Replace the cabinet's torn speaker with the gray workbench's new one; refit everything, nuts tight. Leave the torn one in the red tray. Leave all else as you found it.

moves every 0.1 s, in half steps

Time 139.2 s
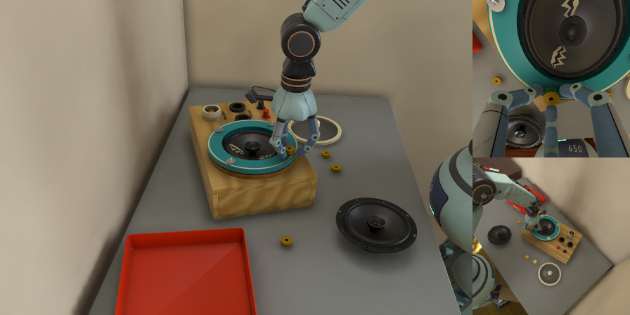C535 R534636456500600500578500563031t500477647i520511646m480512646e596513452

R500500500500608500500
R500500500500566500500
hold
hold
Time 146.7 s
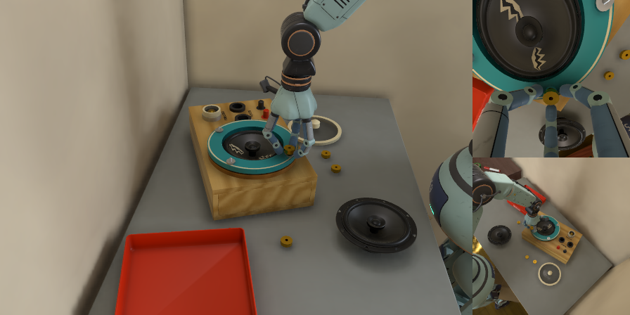C535 R534636456500600500599500515028t500478647i519511647m481511646e596513452

R500500500500492500500t500505500i495497500
R500500500500482500500t500501500i495497500m504498501
R500500500500444500500i499499499m504498500
R500500500500404500500t500503499i497497498m502499499
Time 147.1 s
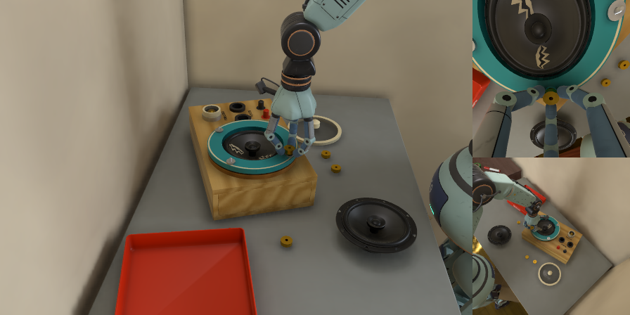C535 R534636456500600500593500537021t500480647i515510648m484509647e596513452

R500502500500388500500t500508497i493494496m506497496
R500502500500382500500t500511495i488492493m511495493
R500500500500382500500t500511495i487491492m512494493
R500500500500382500500i487491493m511494494
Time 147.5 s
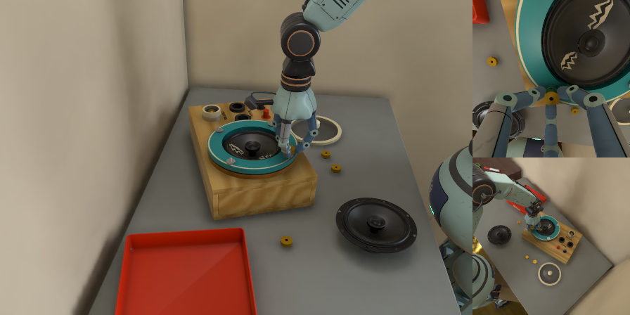C535 R534636456500600500532500595019t500483646i515510646m485508646e596513452

R500500500500382500500
R500500500500382500500m511495495
R500500498500384500500t500509496
R500500498500382500500
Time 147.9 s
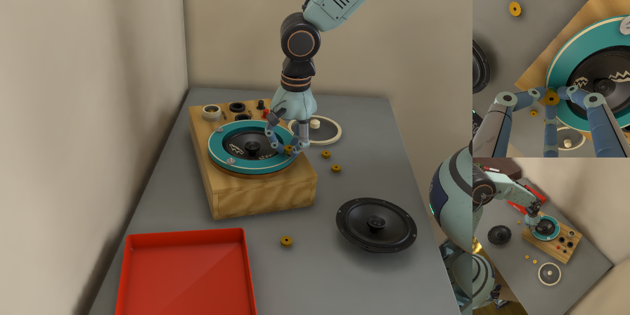C535 R534636456500600500446500584019t500483646i514510646m485508646e596513452

R500500500500382500500
R500500500500384500500i488489493m512495494
R500500498500384500500
R500500498500382500500
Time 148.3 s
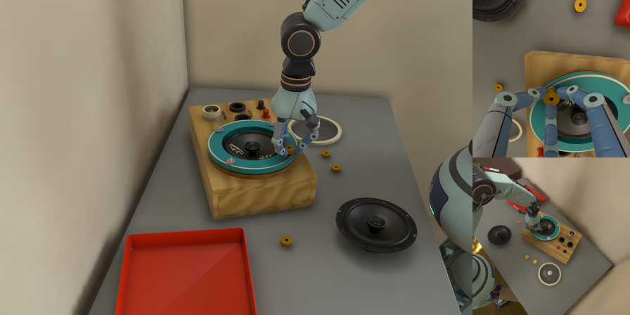C535 R534636456500600500401500510019t500483646i514510646m485508646e596513452

R502500498500384500500
R502500498500384500500
R502500498500382498500
R502500500502382498500i489489494m513496494
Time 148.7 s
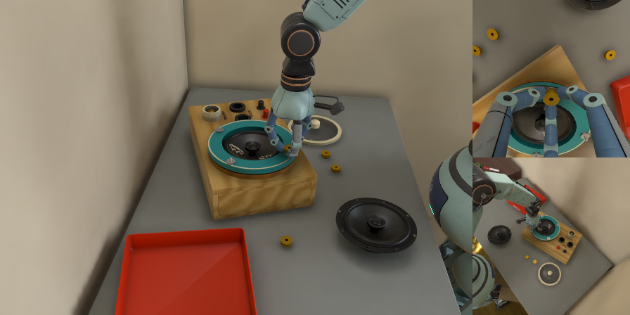C535 R534636456500600500429500429019t500483646i514510646m484508646e596513452

R502500500500384500500
R502500498500382500500
R502500500500382500500
R502500500500382500500
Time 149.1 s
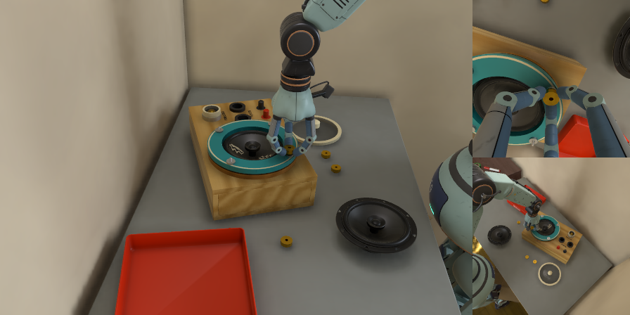C535 R534636456500600500511500401019t500483646i514509647m485509646e596513452

R502500500500384500500
R502500500500384500500
R502500500500384500500
R502500500500390500500
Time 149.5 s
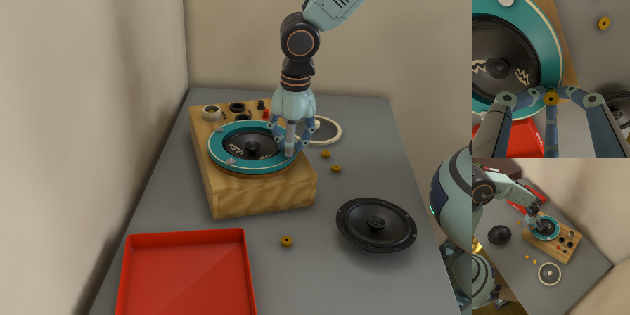C535 R534636456500600500584500446019t500482646i515509647m485509646e596513452

R500500500500432500500
R500500502500476500500
hold
hold
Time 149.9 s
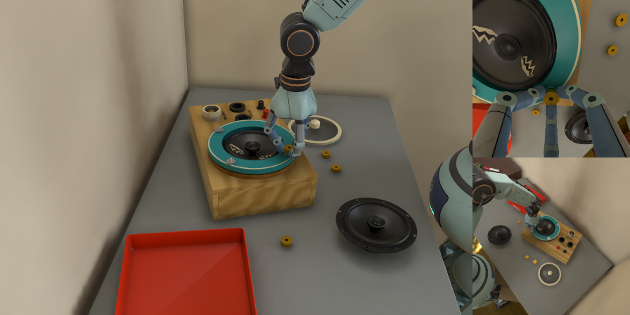C535 R534636456500600500596500473019t500482646i515509647m485509646e596513452

R500500500500504500500t500507497i491493495m509496496
R500500500500516500500t500502499i497497499m503499499
R500502502500556500500t500499500i501500500m499501500
R500502502500596500500t500497500i502502500m497502500
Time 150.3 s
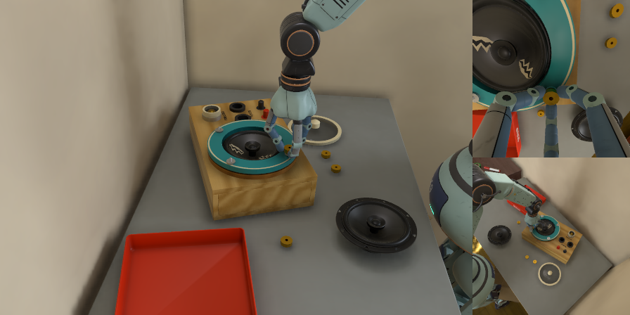C535 R534636456500600500589500455021t500481647i516509647m484509646e596513452

R500500500500614500500t500495500i504503500m496502500
R500500500500616500500
R500500500500618500500t500498500i504502500m498501500
R500500500500620500500i502501499
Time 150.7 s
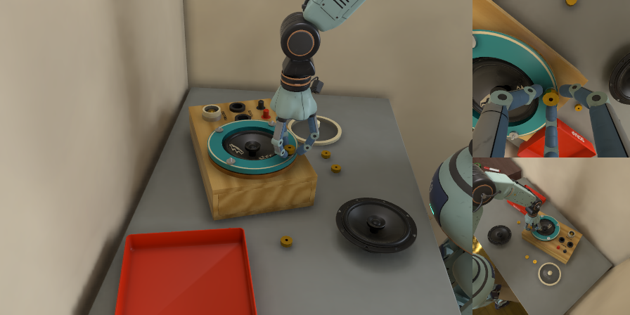C535 R534636456500600500522500402030t500477647i520512647m481511646e596513452

R500500500500618500500m499500500
R500500500500616500500
R500500500500616500500
R500500500500618500500m499501500
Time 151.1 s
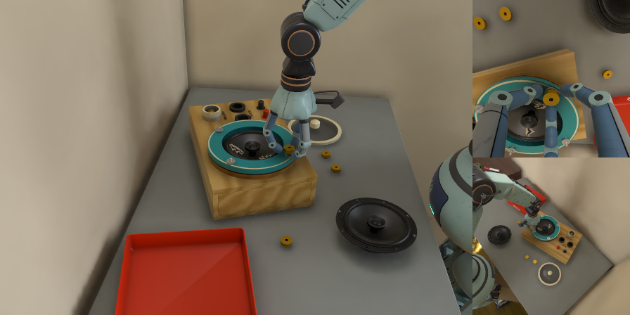C535 R534636456500600500438500422031t500476647i520512646m480511646e596513452

R500500500500618500500
R500500500500616500500
R500500500500616500500
R500500500498618500500
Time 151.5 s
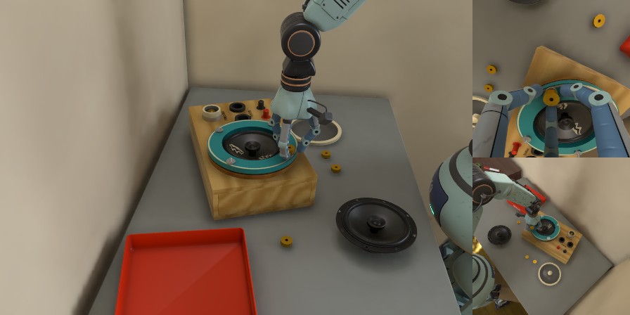C535 R534636456500600501400500499032t500476647i521512646m479512646e596513452

R500500500498618500500
R500500500500618500500
R500500500500620500500
R500500500500616500500
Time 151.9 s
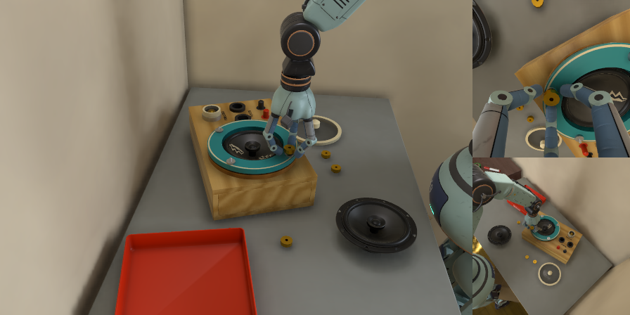C535 R534636456500600500438500579032t500476647i521512646m479512646e596513452

R500500500500616500500
R500500500500618500500
R500500500500616500500
R500500500500616500500
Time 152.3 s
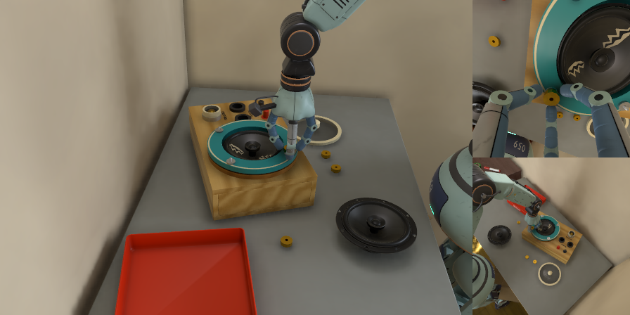C535 R534636456500600500521500598032t500476647i521512646m479512646e596513452

R500500500500620500500
R500500500500618500500
R500500500500618500500
R500500500500608500500
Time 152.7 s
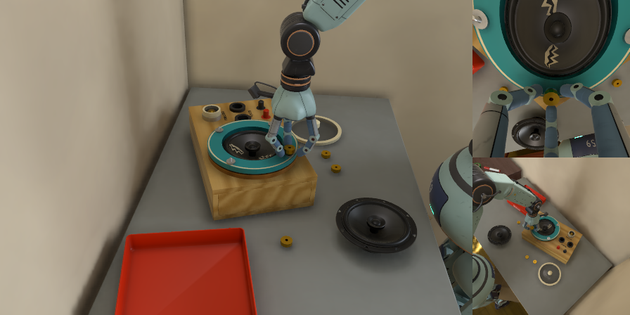C535 R534636456500600500590500544032t500476647i521512646m479512646e596513452

R500500500500568500500
hold
hold
R502500500500500500500
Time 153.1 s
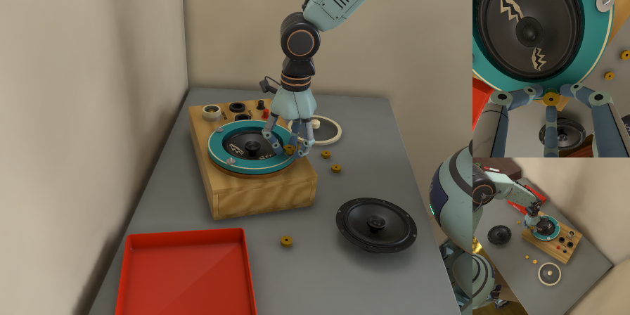C535 R534636456500600500599500515032t500476647i521512646m479512646e596513452

hold
R500500500t500505500i496498500m504498500
hold
R500500500500496500500t500505500i496498500m504498500
